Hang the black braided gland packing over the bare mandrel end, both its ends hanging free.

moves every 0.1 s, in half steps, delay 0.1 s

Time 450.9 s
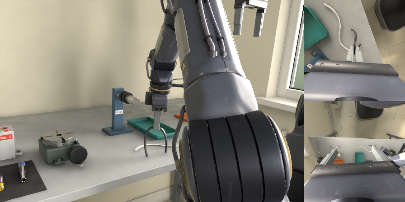C513 R574492459500600500425500434110e607449389 L508570459496599513505513401005e520474384

L477438526514462502500
L472446533512464502500
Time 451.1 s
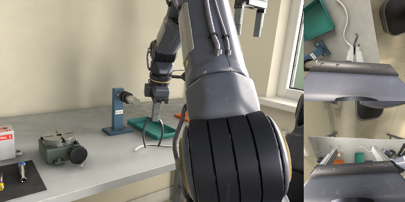C513 R574492459500600500425500434110e607449389 L506563462493598517519518404005e522471382

L469450538514464502500
L466462539512464502500
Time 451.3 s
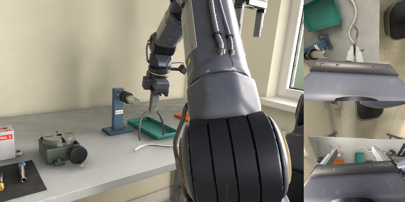C513 R574492459500600500425500434110e607449389 L503557465490597520531522408005e523471382

L468470540512466502500
L473482531510474501500
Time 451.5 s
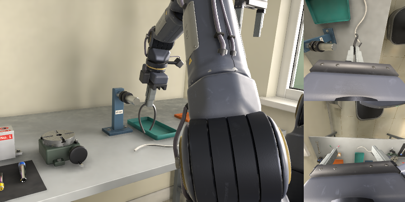C513 R574492459500600500425500434110e607449389 L500553470486596523543527414005e524472383

L480488523508484501500
L488494511504492501500
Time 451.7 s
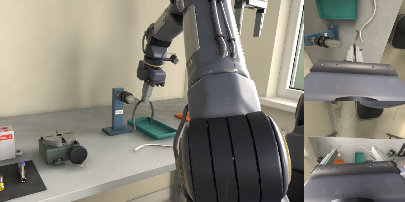C513 R574492459500600500425500434110e607449389 L497551473484596524551529419005e525474385

hold
hold
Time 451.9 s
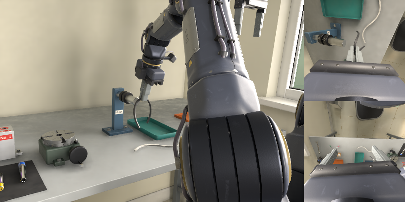C513 R574492459500600500425500434110e607449389 L495551475483595525554531422005e525475386

hold
hold
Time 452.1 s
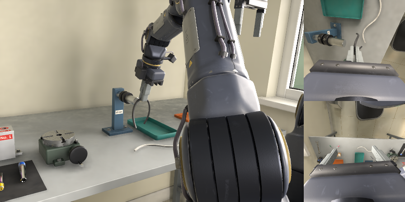C513 R574492459500600500425500434110e607449389 L495551475482595525554531422005e525476386

hold
hold
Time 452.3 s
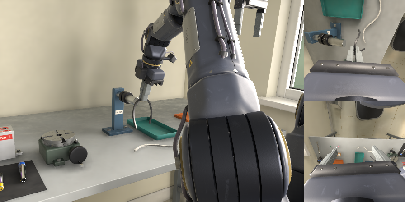C513 R574492459500600500425500434110e607449389 L495551475482595525554531422005e525476386

hold
hold
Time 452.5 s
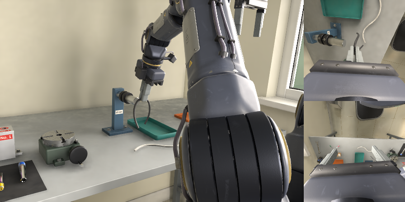C513 R574492459500600500425500434110e607449389 L495551475482595525554531422005e525476386

hold
hold
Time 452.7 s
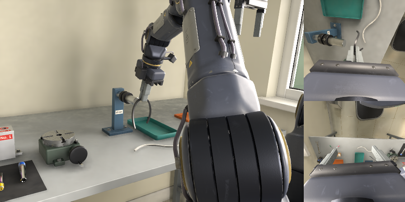C513 R574492459500600500425500434110e607449389 L495551475482595525554531422005e525475386

hold
hold
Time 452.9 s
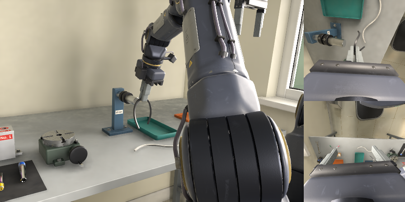C513 R574492459500600500425500434110e607449389 L495551475482595525554531422005e525475386

hold
hold
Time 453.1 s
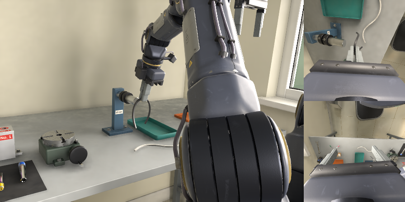C513 R574492459500600500425500434110e607449389 L495551475482595525554531422005e525475386

hold
hold
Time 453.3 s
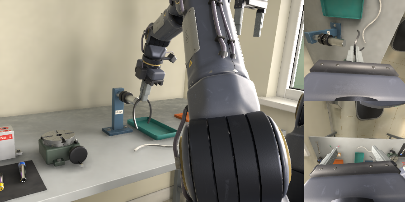C513 R574492459500600500425500434110e607449389 L495551475482595525554531422005e525476386

hold
hold
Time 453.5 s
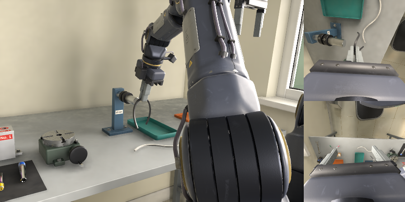C513 R574492459500600500425500434110e607449389 L495551475482595525554531422005e525476386

hold
hold
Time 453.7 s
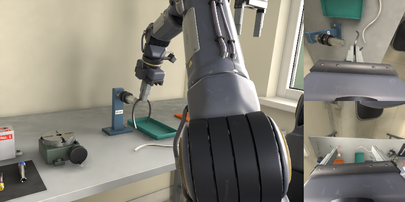C513 R574492459500600500425500434110e607449389 L495551475482595525554531422005e525476386

hold
hold
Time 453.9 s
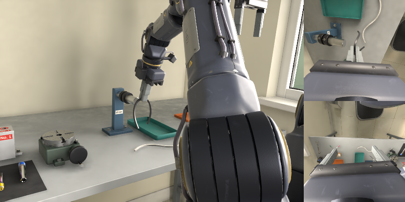C513 R574492459500600500425500434110e607449389 L495551475482595525554531422005e525476386

hold
hold
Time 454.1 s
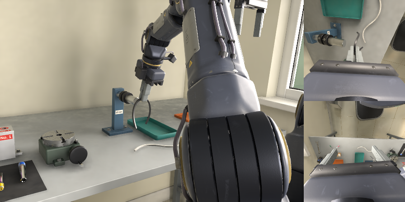C513 R574492459500600500425500434110e607449389 L495551475482595525554531422005e525476386

hold
hold
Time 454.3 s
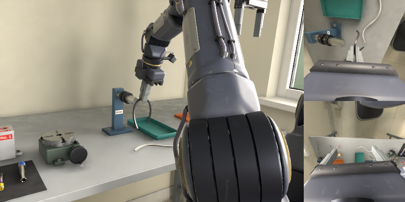C513 R574492459500600500425500434110e607449389 L495551475482595525554531422005e525476386

hold
hold
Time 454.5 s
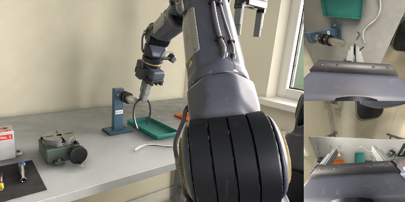C513 R574492459500600500425500434110e607449389 L495551475482595525554531422005e525476386

hold
hold
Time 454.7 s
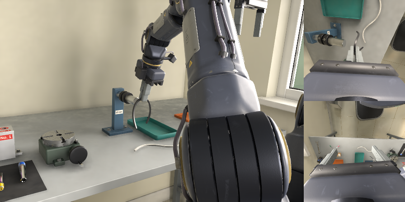C513 R574492459500600500425500434110e607449389 L495551475482595525554531422005e525476386

hold
hold
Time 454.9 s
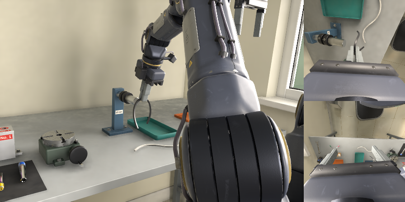C513 R574492459500600500425500434110e607449389 L495551475482595525554531422005e525476386

hold
hold
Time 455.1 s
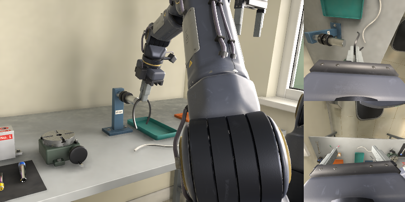C513 R574492459500600500425500434110e607449389 L495551475482595525554531422005e525476386

hold
hold
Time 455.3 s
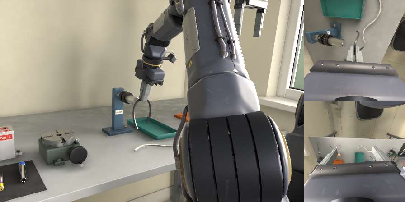C513 R574492459500600500425500434110e607449389 L495551475482595525554531422005e525476386

hold
hold
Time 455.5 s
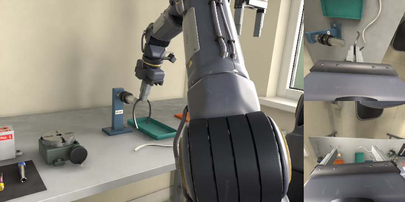C513 R574492459500600500425500434110e607449389 L495551475482595525554531422005e525476386

hold
hold
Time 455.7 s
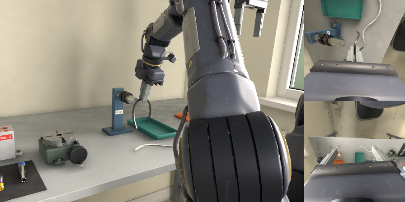C513 R574492459500600500425500434110e607449389 L495551475482595525554531422005e525476386

hold
hold
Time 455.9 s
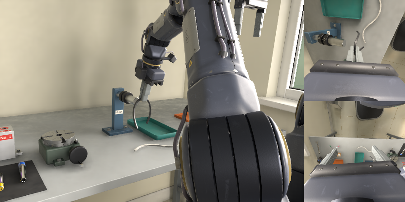C513 R574492459500600500425500434110e607449389 L495551475482595525554531422005e525476386

hold
L492492512
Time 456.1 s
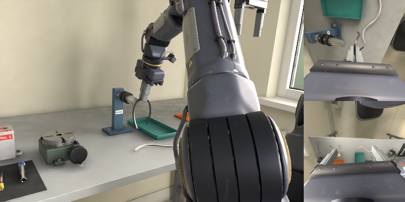C513 R574492459500600500425500434110e607449389 L495551475482595525554531422005e525476386

L482484530
L469480549
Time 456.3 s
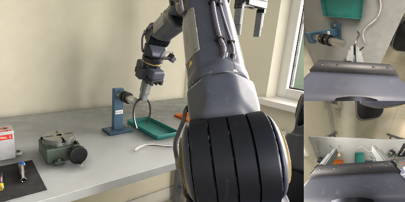C513 R574492459500600500425500434110e607449389 L495550476482595525554531422005e524476387

L461482561
L460492556
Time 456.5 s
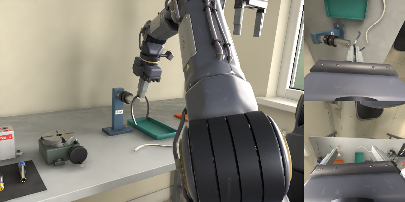C513 R574492459500600500425500434110e607449389 L492548481482595525554531422005e522481391

L469504542
L481510525
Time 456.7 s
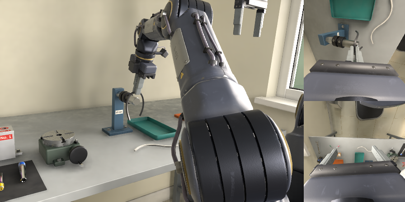C513 R574492459500600500425500434110e607449389 L488547487482595525554530421005e518490396

L492512512
L497506501
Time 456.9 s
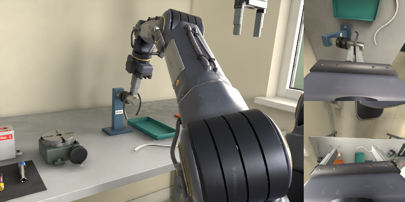C513 R574492459500600500425500434110e607449389 L486549490482595525554530422005e515496400

hold
hold
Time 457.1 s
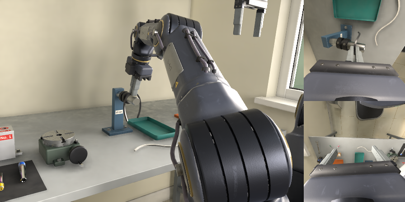C513 R574492459500600500425500434110e607449389 L485550491482595525554531422005e515497400

hold
hold
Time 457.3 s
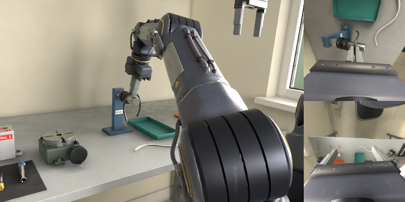C513 R574492459500600500425500434110e607449389 L485550491482595525554531422005e515497400

hold
L501498498500500500512
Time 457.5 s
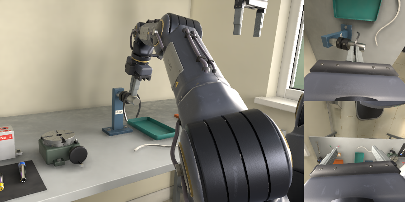C513 R574492459500600500425500434110e607449389 L485550491482595525554531422005e515497400

hold
hold
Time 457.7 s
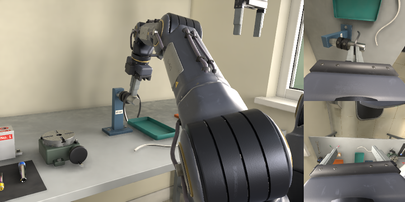C513 R574492459500600500425500434110e607449389 L485550491482595525554531422005e515497400

L499498496
hold
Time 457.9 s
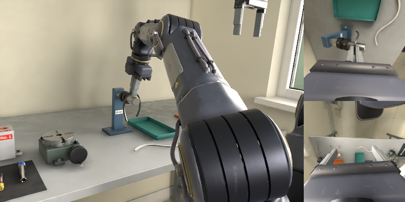C513 R574492459500600500425500434110e607449389 L485550491482595525554531422005e515497400

hold
hold
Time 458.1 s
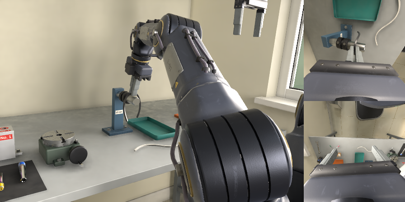C513 R574492459500600500425500434110e607449389 L485550491482595525554531422005e515497400

hold
L502492494
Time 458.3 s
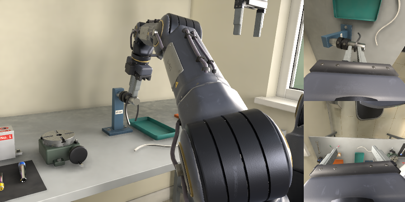C513 R574492459500600500425500434110e607449389 L485550491482595525554531422017e515497400

L507474485
L518454472
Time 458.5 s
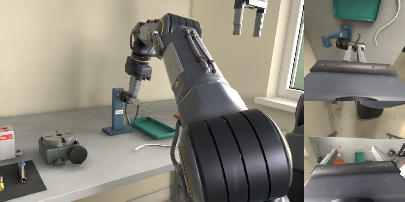C513 R574492459500600500425500434110e607449389 L485549491482595525554531422017e515497400

L533442452
L545440435
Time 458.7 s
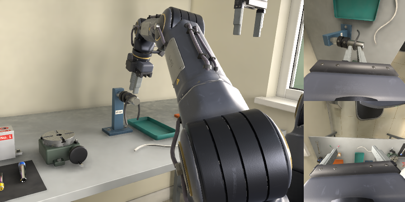C513 R574492459500600500425500434110e607449389 L487545489482595525554531422017e516492398

L550446424
L545458426
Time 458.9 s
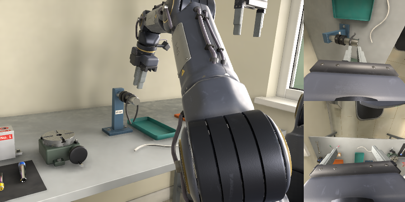C513 R574492459500600500425500434110e607449389 L491539483482595526554531422017e520482391

L536470442
L523482461
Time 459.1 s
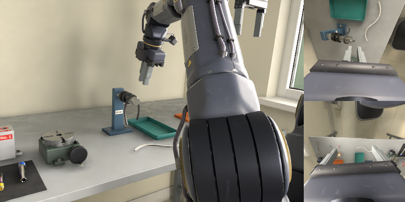C513 R574492459500600500425500434110e607449389 L496535475482595526554531422017e524473384

L513492481
hold
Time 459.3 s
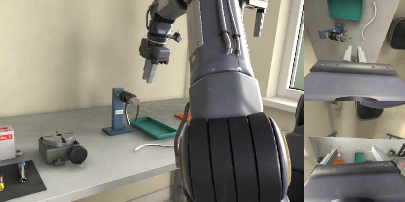C513 R574492459500600500425500434110e607449389 L499533471482595526554531422017e526469380

hold
hold
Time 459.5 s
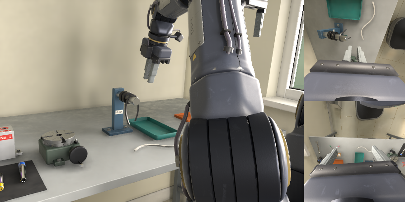C513 R574492459500600500425500434110e607449389 L499533471482595525554531422017e526469379

L499498496
hold
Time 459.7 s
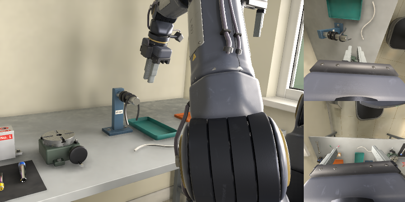C513 R574492459500600500425500434110e607449389 L499533471482595525554531422017e526469379

hold
hold
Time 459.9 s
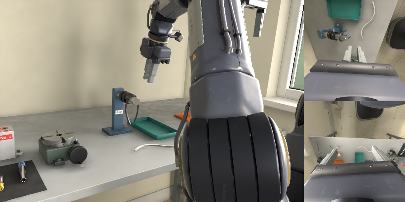C513 R574492459500600500425500434110e607449389 L499533470482595525554531422017e526469379

hold
hold
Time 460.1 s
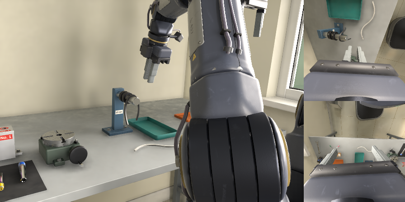C513 R574492459500600500425500434110e607449389 L499533470482595525554531422017e526469379

hold
hold
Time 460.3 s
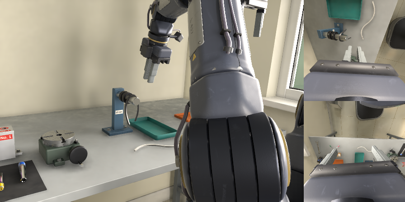C513 R574492459500600500425500434110e607449389 L499533470482595525554531422017e526469379

hold
hold
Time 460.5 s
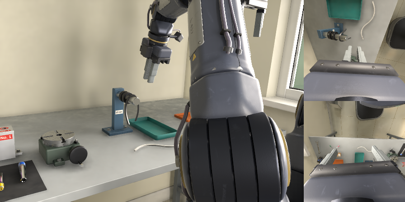C513 R574492459500600500425500434110e607449389 L499533470482595525554531422017e526469379

hold
hold
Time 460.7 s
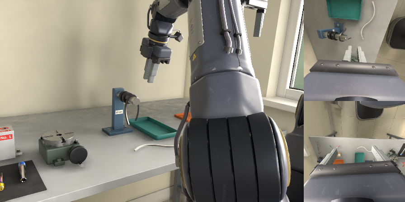C513 R574492459500600500425500434110e607449389 L499533470482595525554531422017e526469379

hold
hold
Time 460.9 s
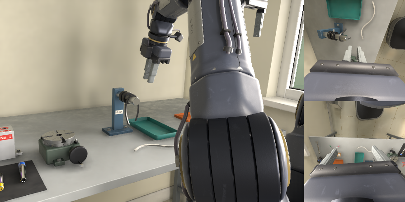C513 R574492459500600500425500434110e607449389 L499533470482595525554531422017e526469379

hold
hold
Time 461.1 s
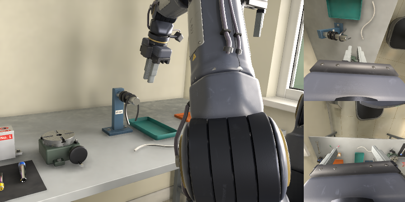C513 R574492459500600500425500434110e607449389 L499533470482595525554531422017e526469379

hold
hold
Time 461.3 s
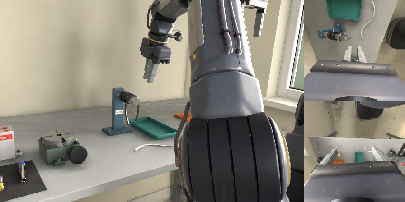C513 R574492459500600500425500434110e607449389 L499533470482595525554531422017e526469379

done
